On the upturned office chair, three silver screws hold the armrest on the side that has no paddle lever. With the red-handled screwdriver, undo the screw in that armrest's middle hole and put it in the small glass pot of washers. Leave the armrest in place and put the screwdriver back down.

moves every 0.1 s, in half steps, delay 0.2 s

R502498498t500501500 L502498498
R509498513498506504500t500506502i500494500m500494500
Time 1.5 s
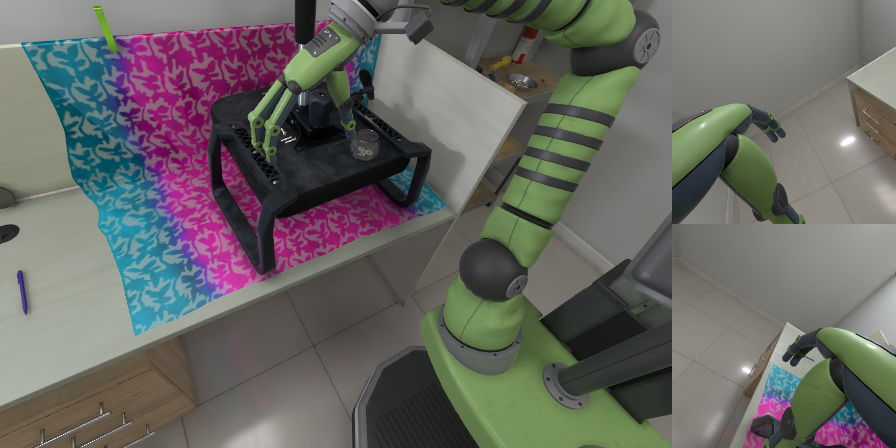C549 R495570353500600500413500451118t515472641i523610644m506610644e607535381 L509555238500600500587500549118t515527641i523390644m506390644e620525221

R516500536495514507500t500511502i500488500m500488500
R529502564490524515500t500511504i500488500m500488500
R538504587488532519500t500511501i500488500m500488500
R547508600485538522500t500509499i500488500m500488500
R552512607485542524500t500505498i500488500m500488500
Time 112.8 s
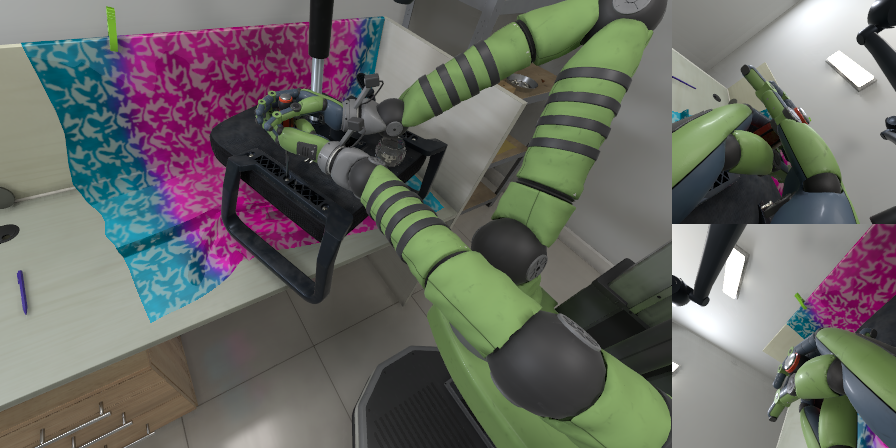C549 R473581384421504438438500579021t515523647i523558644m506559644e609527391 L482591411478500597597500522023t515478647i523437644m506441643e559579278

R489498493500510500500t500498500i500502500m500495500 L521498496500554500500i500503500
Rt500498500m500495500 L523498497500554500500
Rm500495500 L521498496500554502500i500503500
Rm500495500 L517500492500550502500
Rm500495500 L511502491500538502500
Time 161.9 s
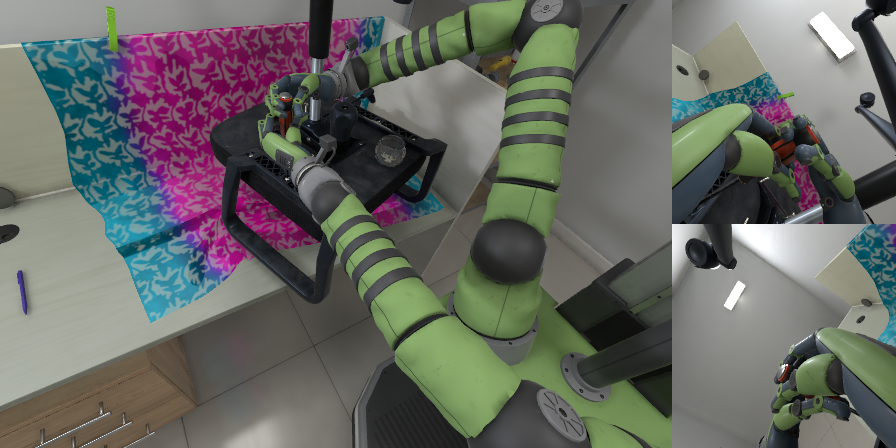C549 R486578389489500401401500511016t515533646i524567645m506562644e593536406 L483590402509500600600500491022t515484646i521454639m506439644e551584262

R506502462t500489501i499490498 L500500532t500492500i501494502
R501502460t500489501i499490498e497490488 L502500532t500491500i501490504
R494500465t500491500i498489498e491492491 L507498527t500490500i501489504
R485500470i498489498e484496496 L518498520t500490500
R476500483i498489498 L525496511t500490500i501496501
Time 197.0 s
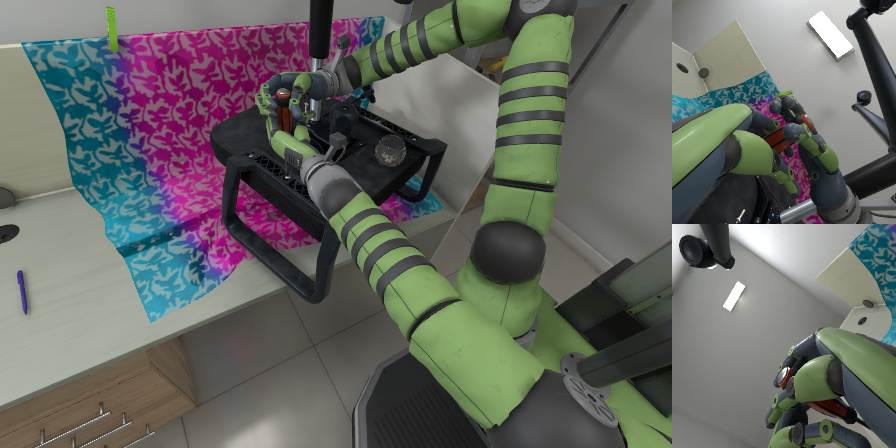C549 R481577388489500401401500511030t515516646i523560644m506561644e584532402 L487589402509500600600499491028t514478647i525431645m506439644e553578261

R537496490t501507500e506488483 L471498505
R529496479e504486484 L484498514
R518498470t500497500e500486484 L491498523t501496500i500494502
R512500465t500494500i499492499e498486484 L499498528t501493500i501491502
R506502462t500494500i499491499e496488483 L500498530t501492500i501492502
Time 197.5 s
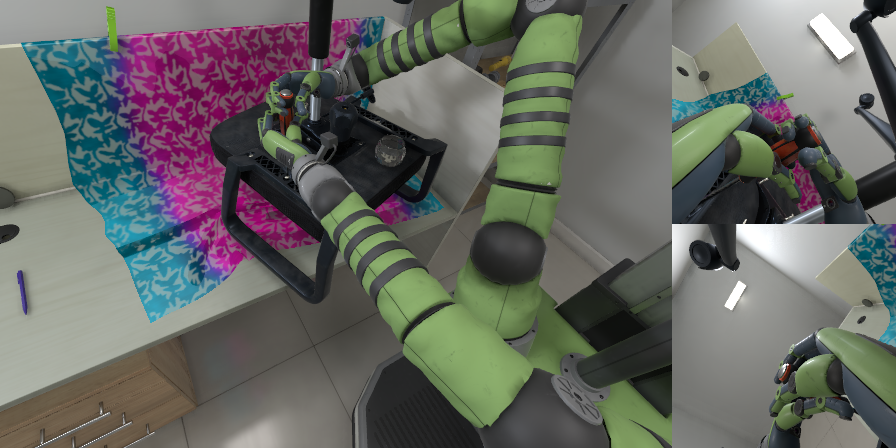C549 R486577389489500401401500511022t515528647i524567645m506562644e586530399 L483589403508500600600500492025t514484646i522449641m506439644e553580264

R503502460t500496500i499490498e494488483 L502498532t501491500
R494502465i498489498 L507496527t500491500
R485500472i498489498 L518496522t500490500
R476500481i498489498 L527496513t500489500
R469500492i498491498 L536496504t500491500
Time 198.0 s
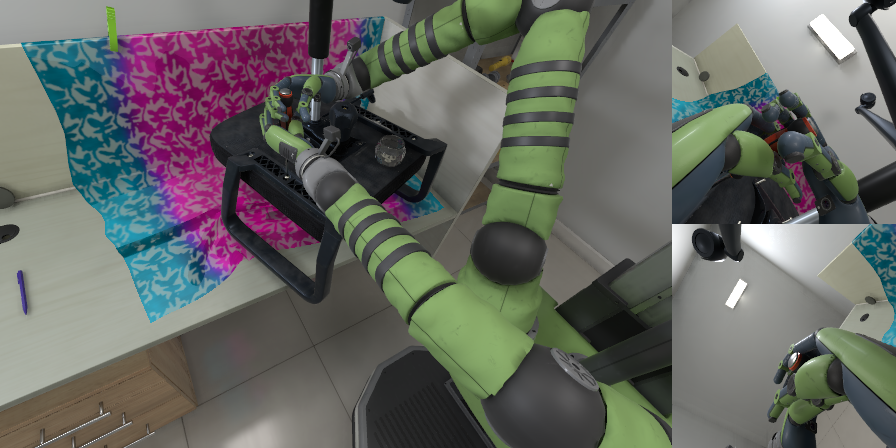C549 R486577383490500400400500510027t515521647i524565644m506561644e585527396 L484589408506500600600500494029t515484647i523439644m506439644e555580270

R471498503 L535496490
R482498516i500503501 L527498477t500501500
R489498527i501506502 L523498473t500505500i499503500
R494498534t500505500i501506501 L520498470t500506500i499506499
R496498536t500507500 L512500469i499507499
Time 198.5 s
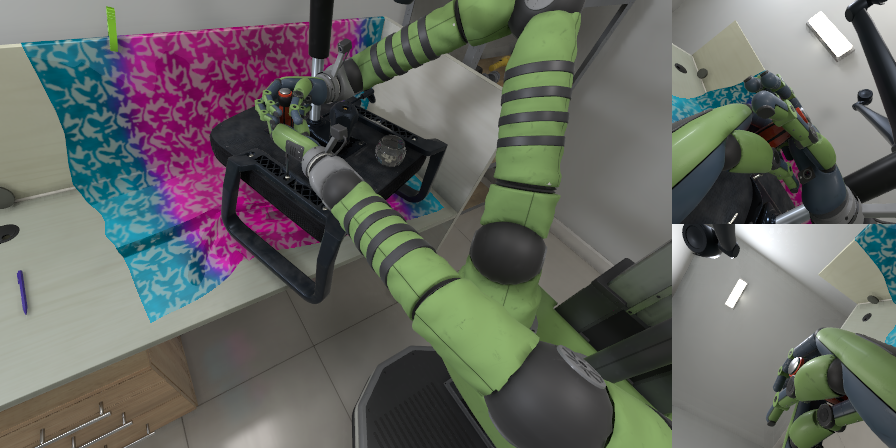C549 R481577382490500401401500510026t515517647i522554642m506561644e583529397 L487588408508500600600500492021t515473647i524434644m506439644e555578268

R495498540t500509500 L506500466i499511499
R504498533t499511500i500501500e497522524 L496500469i499513498
R520496520t499511500e501508510 L484498482i498516497
R533494510t500512500e506496497 L475498491i498519496
R542494503t500511500e511492491 L468498498i498517496
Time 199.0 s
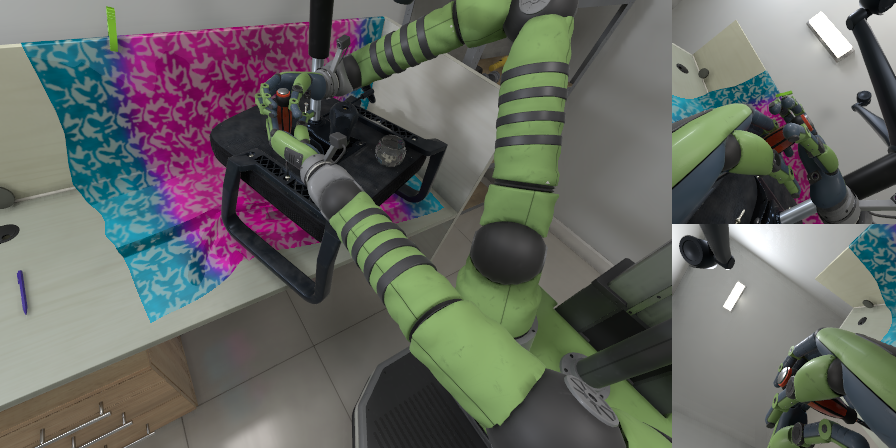C549 R481577388489500401401500511031t515516646i523560643m506561644e584531401 L487588402509500600600499491029t515478647i524429646m506439644e553577262

R537496492e510490487 L473498507i499511497
R528498481i500499500e506488485 L484498516i499504499
R518500470t500496500i500495500e500486484 L493498521i500498500
R512500463t500494500i499492499e498486482 L499498526t500494500i501492502
R506500462t500494500i499491498e496486481 L500500530t500493500i501491502
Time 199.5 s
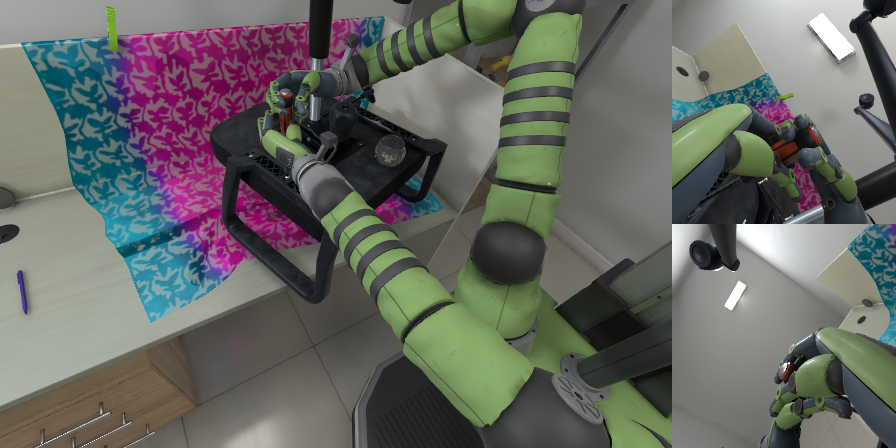C549 R486577388490500401401500510022t515528647i524567645m506562644e585529398 L483588403508500600600500492025t515484647i522449641m506439644e553580265

R503500458i498490498e494486483 L502500532t500492500
R494500465i498489498e491492489 L507498529t500491500
R485500472i498489498e490500499 L518496522t500490500
R476500483i498488498e487508509 L527496513t500489500
R468500494e486514516 L536496504t499491500
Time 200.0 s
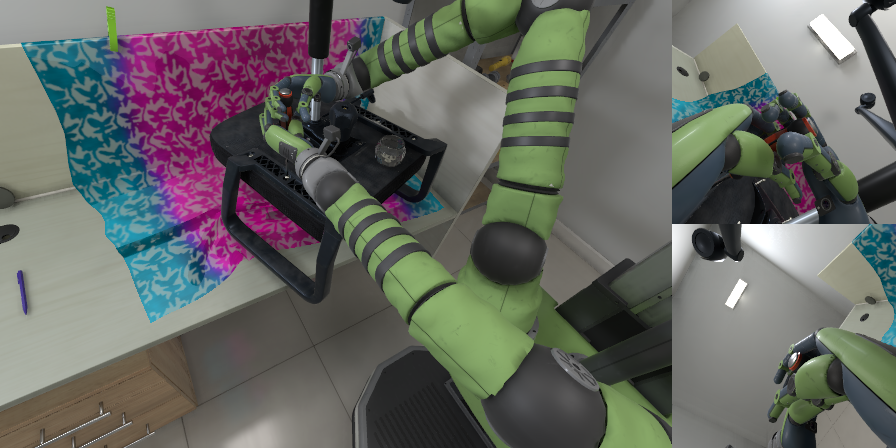C549 R486577383490500400400500510026t514521647i524564644m506561644e584527395 L484589408505500600600500495028t515483647i523440643m506439644e556579271

R471498505 L537496490
R482498516i500503501 L529498479t500501500
R491498525i501506502 L523500473t500505500
R494498532t500505500i501506501 L518500470t500506500
R496498536t500507500 L512500469i500507500
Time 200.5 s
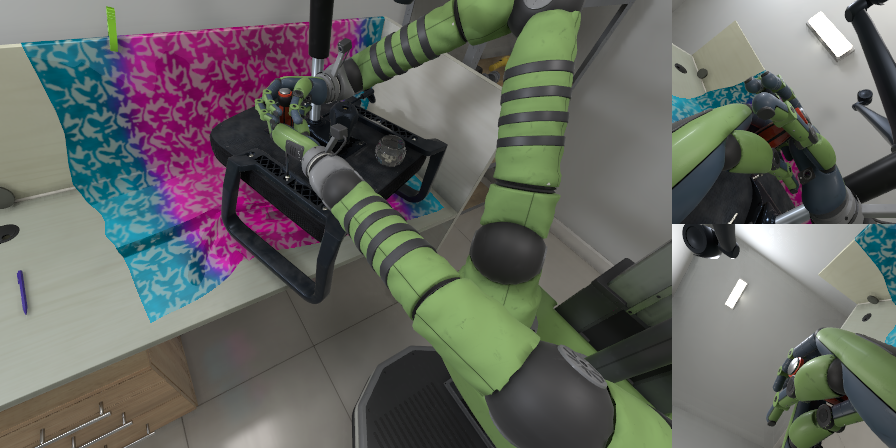C549 R481577382489500401401500511026t515517647i522554642m506561644e582528397 L487588408508500600600500492021t515473647i523435644m506439644e555578268

R496498538t500508500i500502500 L506500466i500510499
R496498534t500510500 L505500470i499513498
R497498524t500511500 Li498516497
Rt500512500 Li497518497
Rt500513500 Li497520496
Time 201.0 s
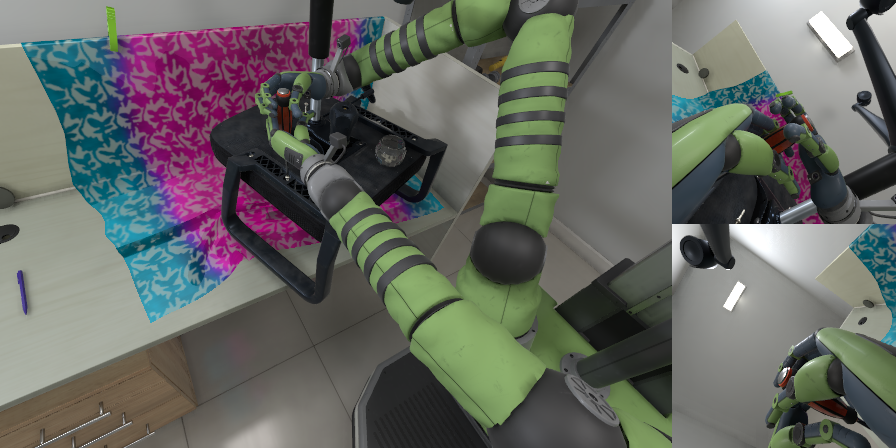C549 R481577388489500401401500511031t515515646i523561644m506561644e583531401 L487588402509500600600499491029t514479647i525429646m506439644e553577261

Rt500515500 Li497522495
Rt500516500 Li497523494
Rt500517500 Li497524493
R505496505t500518500 L506500499i497524493
R518494504t500519499 L494498499i497524493
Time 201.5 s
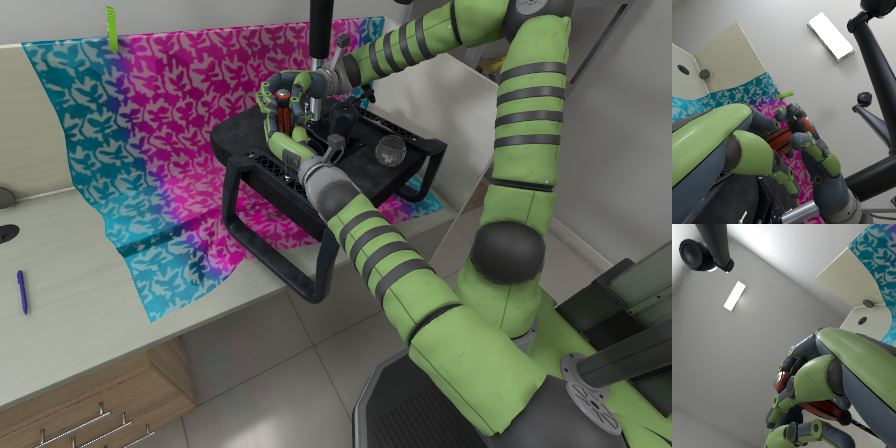C549 R481577389489500401401500511031t515515646i523561644m506561644e583532401 L487588401509500600600499491028t514479647i524432645m506439644e553577261

R532494504t500520499e505492493 L480498500i497524493
R538494502e508490487 L474498501i497520493
R535496494t501512499e506488485 L477498507
R526496483t501506500e504488484 L486500514i498507497
R518498470t501501500i499493499e500486484 L493500521t501496500i499501500
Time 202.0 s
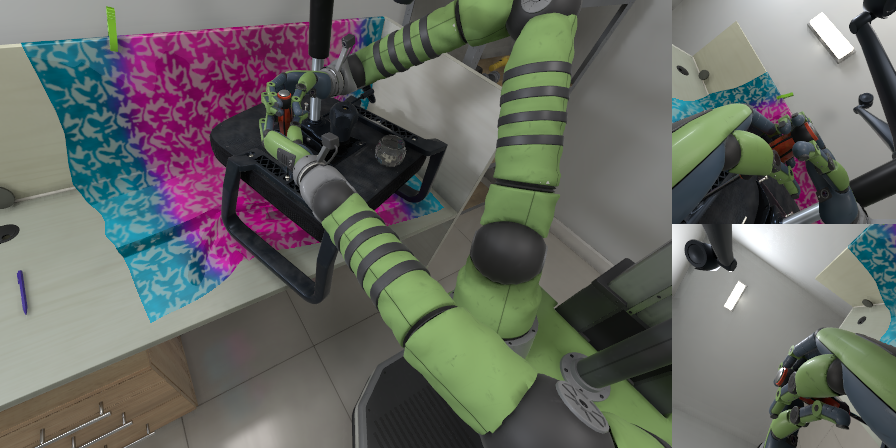C549 R484577389489500401401500511019t514528646i523564644m506561644e584530399 L484588402509500600600500491020t514480647i522450641m506439644e552580262

R512500463t501495500i499491498e496486481 L499500528t501493500i500497502
R506502462t500489501i499490498 L502500532t501492500i501494502
R503502460t500489501i498489498 L502500532t500491500i501491503
R494500465t500492500i498489498 L507496527t500490500i502489503
R485500472t500496500i498488498 L518496520t500489500i501492502
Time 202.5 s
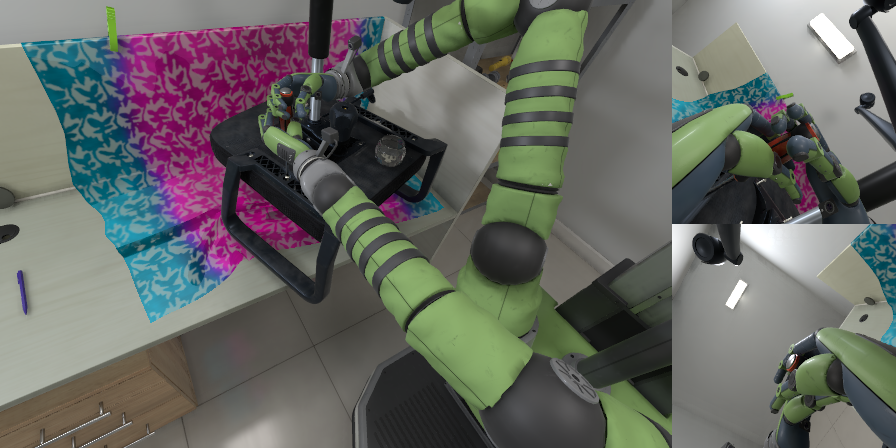C549 R487577385490500401401500510022t515527647i524566644m506561644e584527395 L483589406507500600600500493024t515484647i521450641m506439644e555580269

R476500483i498488498 L527496513t500489500i501495501
R468500494i498491498 L536496504t500492500
R471498505i499496499 L537496492
R482498516i500503501 L529498479t500501500
R491498525i501507502 L523498473t500505500i500503500
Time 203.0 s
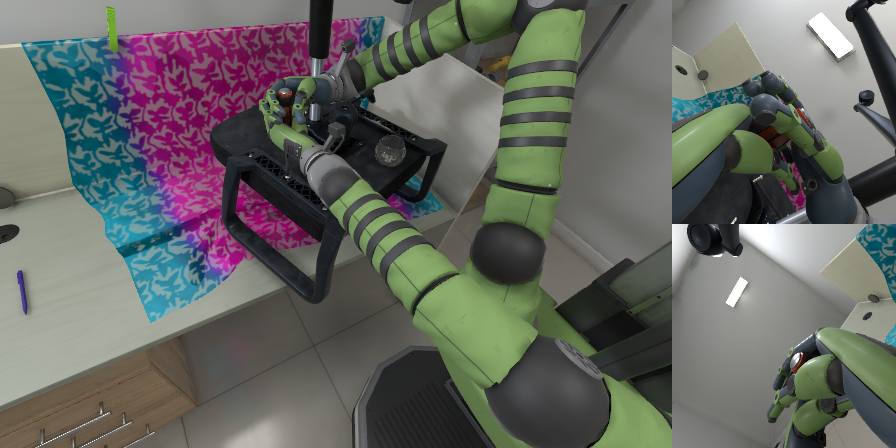C549 R483577381491500400400500509022t515521647i522554642m506561644e582527396 L486588410506500600600500494019t515474647i523439643m506439644e556578271

R494498532t499505500 L518498470t500506500i500506500
R496498536t499508500i501504501 L512500469i499507500
R495498540t499510500e496528534 L506500466i499510499
R504498535t499512500i500501500e499522526 L496500469i498513498
R520496520t500512500e503510512 L484498482i498516497
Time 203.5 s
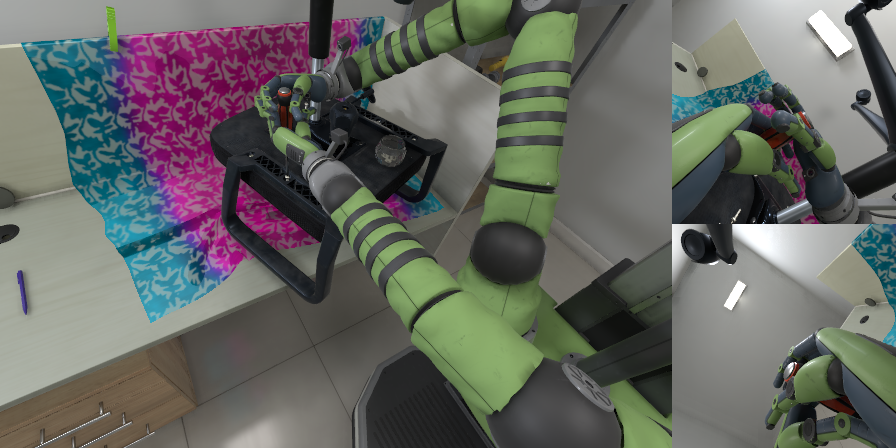C549 R481577386488500401401500512032t515514646i523560644m506561644e583530399 L488588404509500600600499491028t515478647i524431645m506439644e553577263

R533494510t500513500e508498499 L475498491i498518496
R540494503e511492491 L468498498i498517496
R537494490t500508500e508488487 L473500507i499510497
R528496481t501504500e504486484 L484500516
R520498470t501496500i499495499e500486482 L493498521i500497500
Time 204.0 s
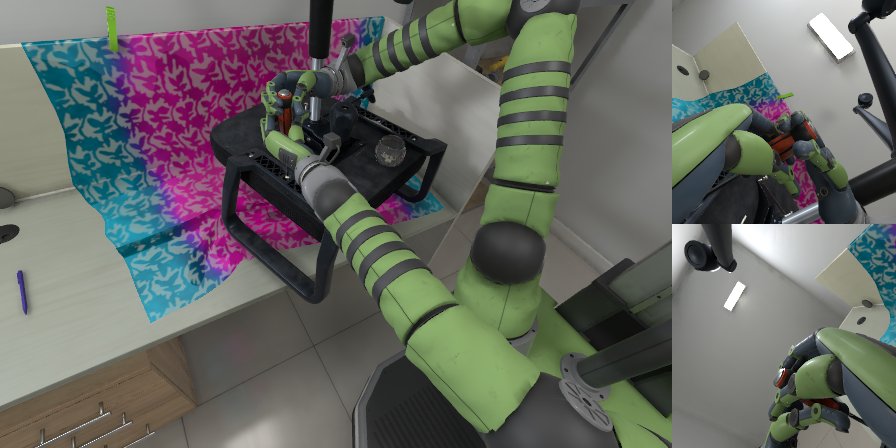C549 R484577389489500401401500511022t514525647i523562644m506561644e584530399 L484588402509500600600500491022t515479647i522445643m506439644e552579262

R512502463t500493500i499492498e496486481 L499498526t499494500i501492502
R505502460i499491498e494486481 L500500530t499492500i501492502
R501502458i499490498e492486481 L502500532t499491500i501494502
R494502465i498490498e491492489 L507498529t500490500
R485500472t500499500i498489498e490500499 L520496522t500490500i500499500
